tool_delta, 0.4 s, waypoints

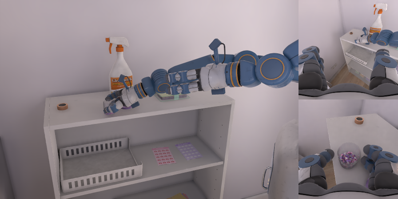R -149 395 942, -90 44 0, 1 0 100, 60, tips 0 -42 116, 15 41 117, -15 41 117. L 97 205 670, -82 23 52, 55 6 84, 115, tips 0 72 116, 15 -71 117, -15 -71 117. Camera 1482, 0 37 93, 100 0 0

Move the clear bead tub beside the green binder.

R500500500500500500490t500505500i500495500m500495500 L500500499
